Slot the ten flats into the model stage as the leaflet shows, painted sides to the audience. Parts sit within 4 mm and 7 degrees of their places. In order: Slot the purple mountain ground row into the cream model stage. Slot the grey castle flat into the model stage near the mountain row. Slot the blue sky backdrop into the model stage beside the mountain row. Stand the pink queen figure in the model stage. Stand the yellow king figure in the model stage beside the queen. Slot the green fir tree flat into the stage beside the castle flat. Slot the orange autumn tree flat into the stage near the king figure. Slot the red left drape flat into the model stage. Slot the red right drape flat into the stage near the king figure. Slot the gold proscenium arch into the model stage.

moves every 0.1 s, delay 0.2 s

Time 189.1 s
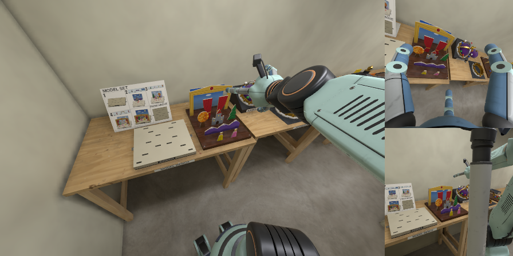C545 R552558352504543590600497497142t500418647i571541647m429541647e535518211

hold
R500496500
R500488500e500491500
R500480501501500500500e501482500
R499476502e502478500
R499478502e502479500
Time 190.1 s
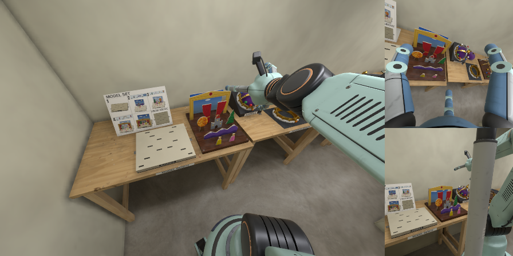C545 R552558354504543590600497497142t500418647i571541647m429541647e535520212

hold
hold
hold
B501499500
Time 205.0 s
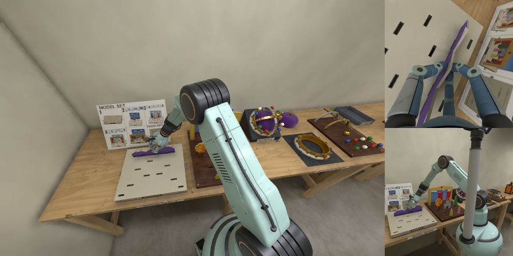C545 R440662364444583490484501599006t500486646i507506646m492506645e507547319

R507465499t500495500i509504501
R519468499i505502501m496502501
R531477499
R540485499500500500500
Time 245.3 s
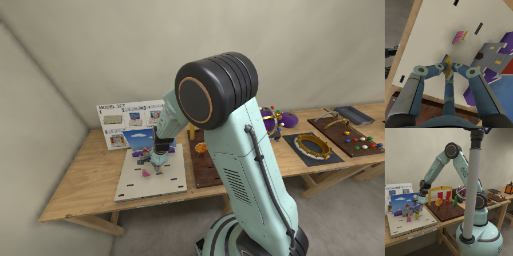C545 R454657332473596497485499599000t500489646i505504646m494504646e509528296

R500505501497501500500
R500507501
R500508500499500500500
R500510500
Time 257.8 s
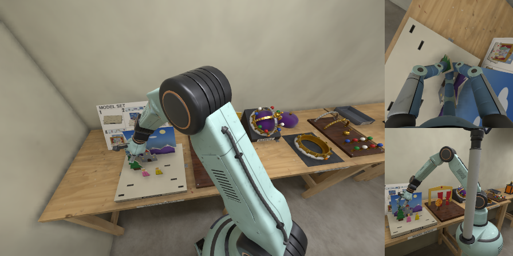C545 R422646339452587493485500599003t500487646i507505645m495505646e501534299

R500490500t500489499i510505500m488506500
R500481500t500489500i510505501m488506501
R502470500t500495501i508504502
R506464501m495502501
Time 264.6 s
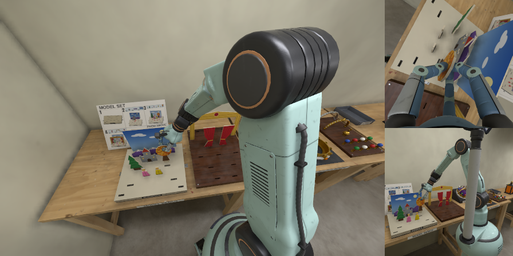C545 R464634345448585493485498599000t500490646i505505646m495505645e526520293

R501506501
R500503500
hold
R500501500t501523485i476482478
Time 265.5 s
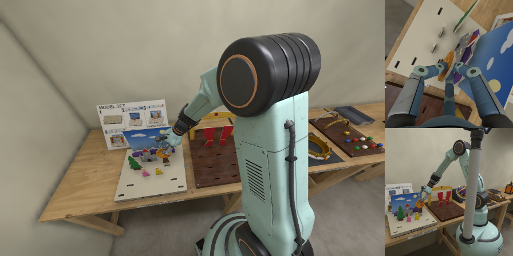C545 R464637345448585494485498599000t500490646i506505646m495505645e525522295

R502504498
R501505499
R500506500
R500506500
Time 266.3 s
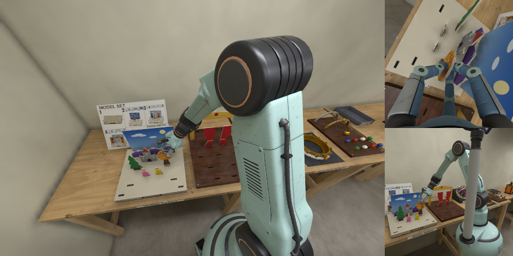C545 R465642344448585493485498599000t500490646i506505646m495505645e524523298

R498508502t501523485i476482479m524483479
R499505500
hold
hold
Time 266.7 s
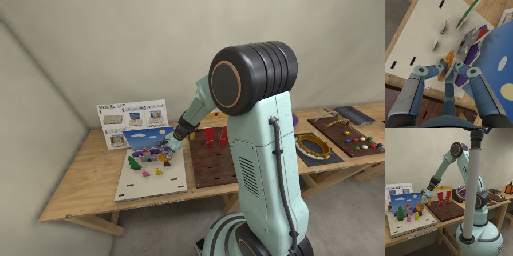C545 R464646345449586493486499599000t500490646i506505646m495505645e522525300

hold
R500501500499500500500t501512493i487490491m513491491
R500500500t500499500i499500500m501500500
Rt500498500i502501500m498501500
R500498500t500497500i503502500m497502500
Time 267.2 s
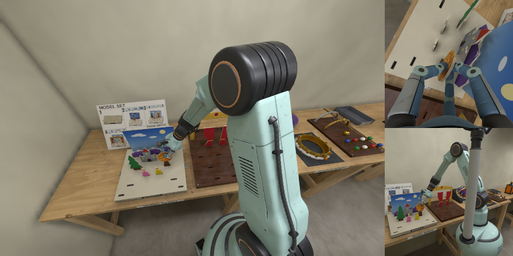C545 R464645345449586492486500599001t500489646i506505646m495505646e522525300

R500490500t500491500i510505500m490505500
R501480500t500487500i511505500m488505501
R503469501t500493500
R508462504i505502500
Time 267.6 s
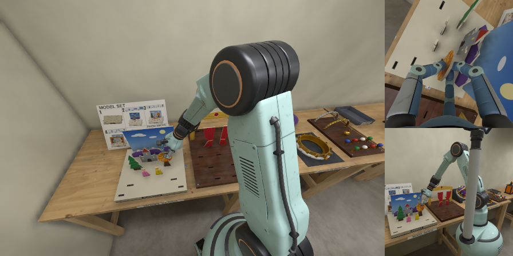C545 R464642345449586492486500599016t500482646i512508646m489508646e524523297

R521468510
R534479515m499500500
R542486520
R546489522500500501500
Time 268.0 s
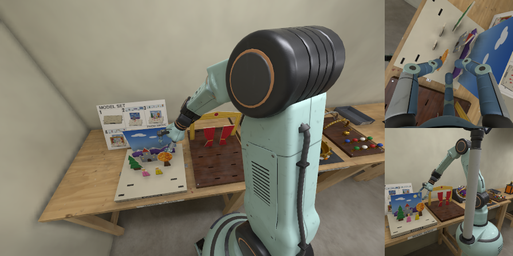C545 R471629348449586493486500599029t500477646i519511647m481511647e530518291

R548490522
R548491522501500500500
R549492523
R548494522500500500500
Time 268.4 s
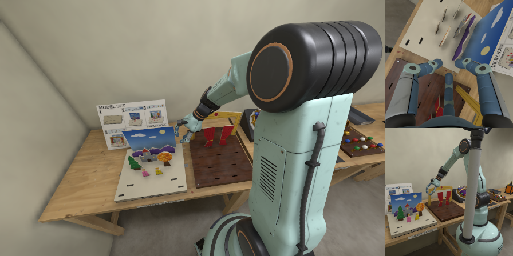C545 R492623358448585493486500599029t500477646i519511647m481511647e538518293

R549495523
R549495523
R550496522
R549498521501500500500
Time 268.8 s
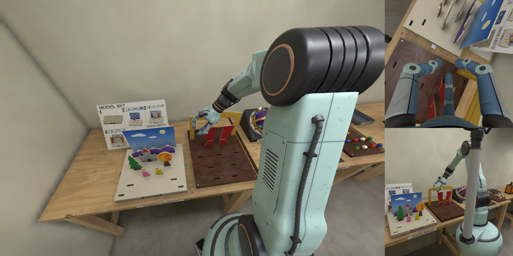C545 R513620367447585493486499599029t500477646i519511647m481511647e545521299

R548499522
R549500522500500500500
R548500521
R545500520500500500500
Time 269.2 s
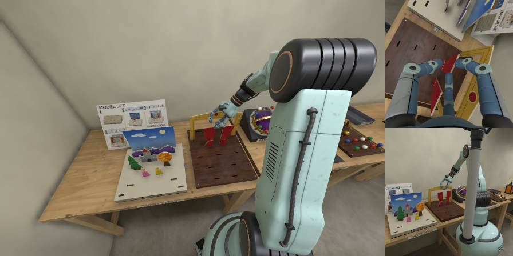C545 R535619377447584493486499599029t500477646i519511647m481511647e554527307

R535502516
R525506511501500500500
R513512505
R504515502
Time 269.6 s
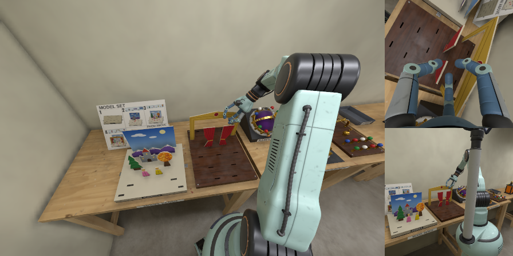C545 R553620385446584493486499599029t500477646i519511647m481511647e561533314

R500511500
R499506500
hold
hold
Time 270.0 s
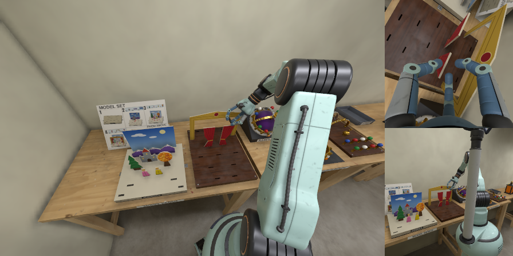C545 R555625386446584494486498599029t500477646i519511647m481511647e562535316

R500500500
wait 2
R500509500t500505500i496497500m505497500
R500518499
R500522500499500500500t500505500i496497500m505497500
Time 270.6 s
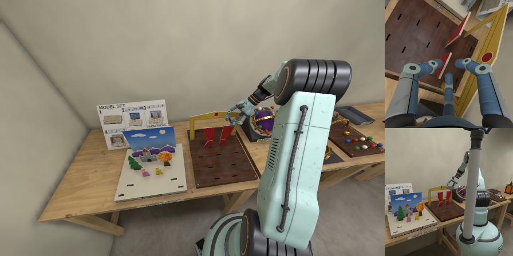C545 R555626386446584494486498599029t500477646i519511647m481511647e563535316

R500521500t500505500i495498500m505497499
R500515500t500505500i495498500m505497499
R500509500t500505500i495498500m505497500
R500506500t500505500i495497500m504498500
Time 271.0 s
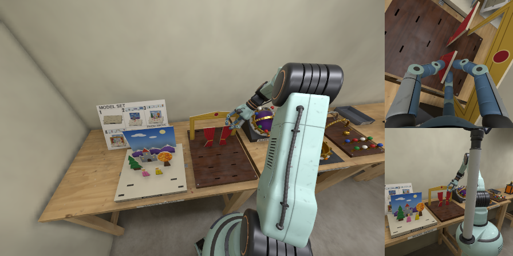C545 R555635386446584493486499599015t500484646i514508647m487507647e563538319

R500503500t500503500i495497500m502499500
Rt500499500i495497500m499500500
R500501500i495496499
Rt500507497i494495496m506496497
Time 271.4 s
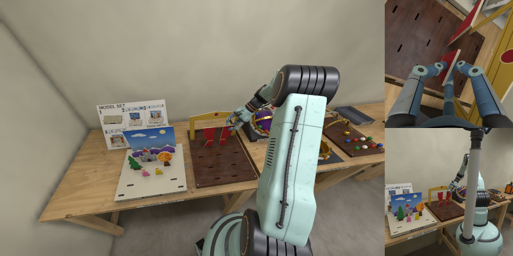C545 R555637386446584493486499599006t500488647i509506648m491506647e564539320

Rt500516492i484490488m517489489
Rt500523487i476485479m526485480
Rt500524486i474483477m526484479
Rt500523486i475484478m525485479
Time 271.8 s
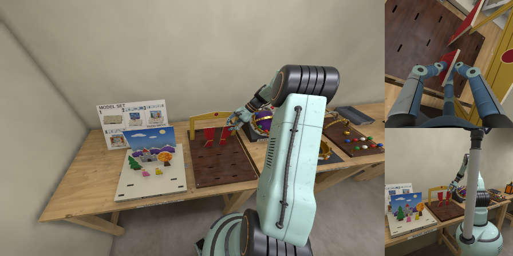C545 R555637386446584493486499599001t500489646i505505646m493505646e564539320

Rt500522486
R500498500
R500490500
R500479500
R497470498
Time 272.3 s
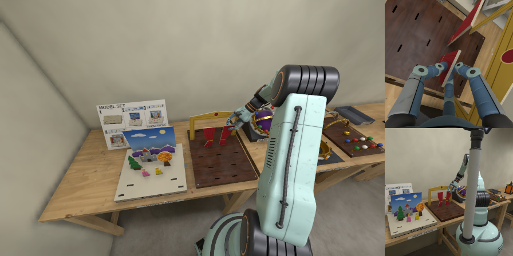C545 R555636385446584493486499599000t500490646i505505646m494505645e563538319

R493466494
R482474486
R472483479
R464490473
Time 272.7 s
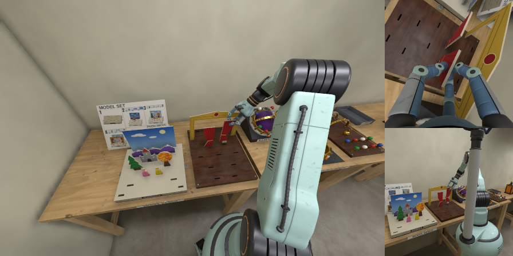C545 R553623384446584493486499599000t500490646i505505646m494505645e560531312

R459492469
R458494468
R458494468
R458493468
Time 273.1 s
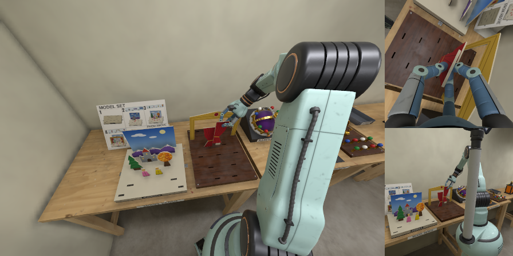C545 R536619371446584493486499599000t500490646i505505646m494505645e551522300

R458493468
R458494468
R457494468500500501500
R458494470
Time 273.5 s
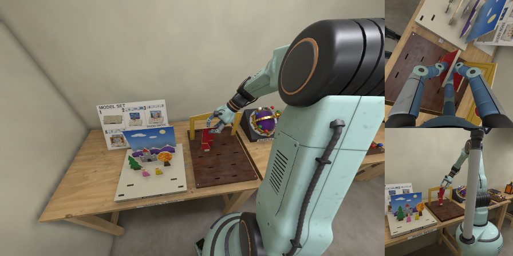C545 R518616357447584494486499599000t500490646i505505646m494505645e544515287

R456495471i476484479
R455496473
R454497474
R453499475
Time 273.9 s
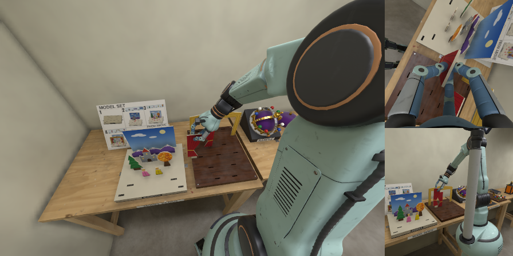C545 R498614344446584494486498599000t500490646i505505646m494505645e540512275

R453500478
R451500480
R450501481
R449503483
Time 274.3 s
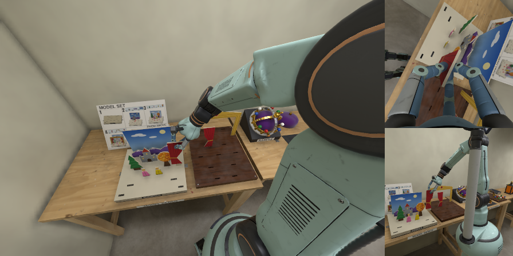C545 R477614333447584494486498599000t500490646i505505646m494505645e538511271

R449504485
R449505486
R449505488
R448506488
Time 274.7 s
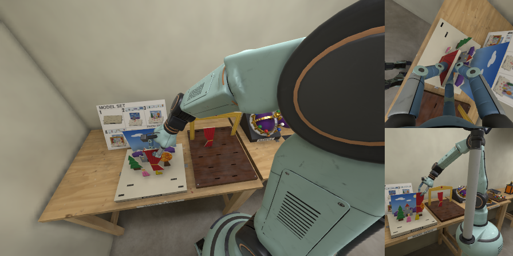C545 R455615326447584494486498599000t500490646i505505646m494505645e531513274

R448506488
R450506489
R453507490
R464509492
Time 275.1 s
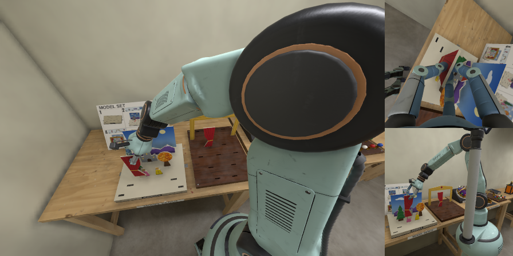C545 R433618320447584494486498599000t500490646i505505646m494505645e520516279

R478512496
R490515499
R497516500
R500512501
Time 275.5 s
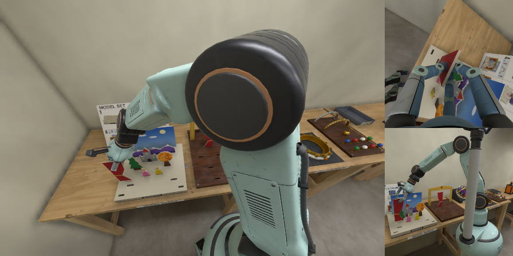C545 R419622317446584494486498599000t500490646i505505646m494505645e512520281

R500507501
R500503500
R500501500
hold
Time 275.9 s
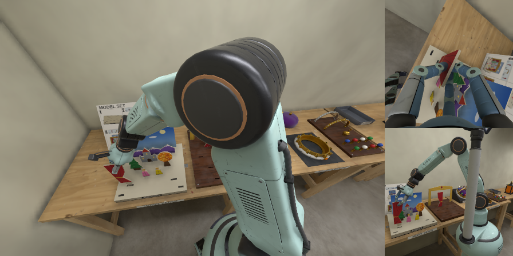C545 R419627317446584494486498599000t500490646i505505646m494505645e510521283

hold
R500500500
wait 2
R500501498
R501502496
R501504497
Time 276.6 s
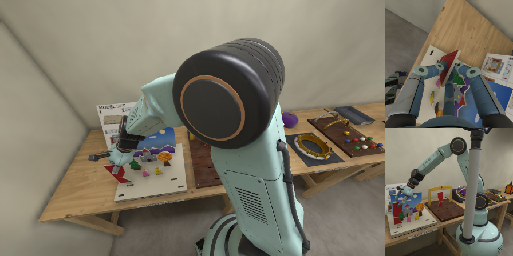C545 R419627316446584494486498599000t500490646i505505646m494505645e510521283

R500505499
R500506500
R500506500
R500508500t501523486i477484480
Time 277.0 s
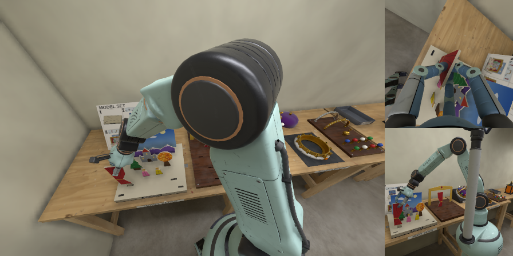C545 R419629316446584494486498599000t500490646i505505646m494505645e509522283

R500510500
R500511502499499500500
R500511505497498500500
R500508505
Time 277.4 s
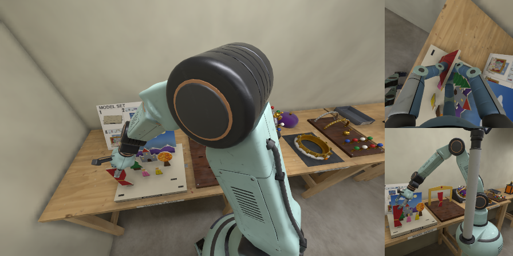C545 R419634316446584493485499599000t500490646i505505646m494505645e507523285

R500505503
R500502501
hold
hold
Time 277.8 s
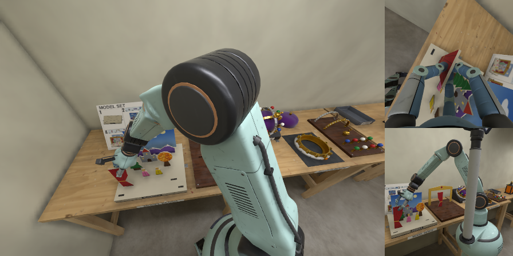C545 R419636317446584491484501599000t500490646i505505646m494505645e506525287

Rt500517490i482487486m519488485
R500500500t500506497i493495496m507495496
R500499500t500499500i501500500m499500500
R500497500t500497500i502501500m497501500
R500490500t500496499i504502499m496502499
R500481500t500488499i512506500m490505500
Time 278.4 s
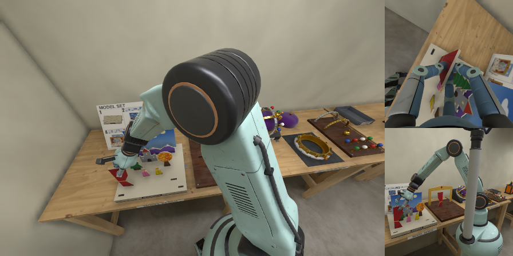C545 R419636317446584491484501599004t500487647i506506647m493506646e506524287

R503471501i513506500m490505501
R508467504t500494501i509504501
R520476512t500500501m496502501
R532487519
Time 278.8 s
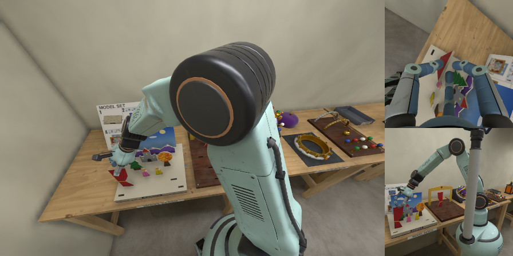C545 R420626318446584491484500599026t500476646i517511646m484510646e512520283

R540493525i501500500m498500500
R545495528
R548496528m499500500
R547496528501500500500
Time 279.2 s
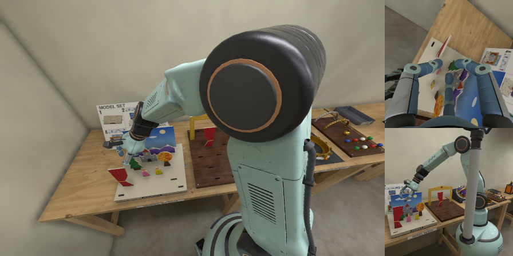C545 R435620327446584491484501599029t500477647i519512647m481511646e521517283

R546496528
R546496528501500499500
R547497529
R547497529
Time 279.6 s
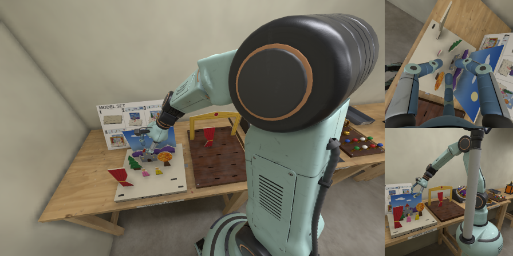C545 R456618339445583491484500599029t500477647i520512647m480511646e529516284

R546498528
R547499529
R547500529501501499500
R548500529
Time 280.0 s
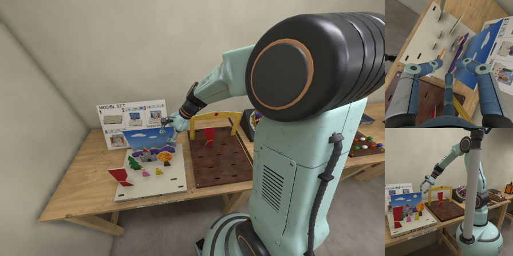C545 R476616351446583491484500599029t500477647i520512647m480511646e534517288

R547501528
R546503528
R546504528
R547504529
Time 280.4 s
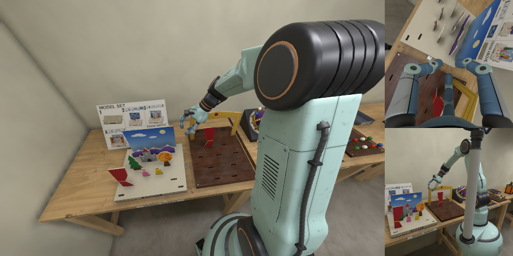C545 R497616364446584492485499599029t500477647i520512647m480511646e540519296

R545503528
R544504526
R535506521501501500500
R524508515
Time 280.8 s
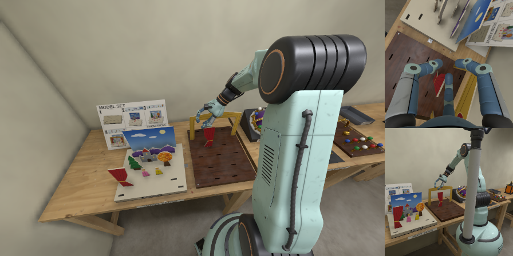C545 R518618376446584492485499599029t500477647i520512647m480511646e547525306

R512512507
R504516502
R500512500
R499506500
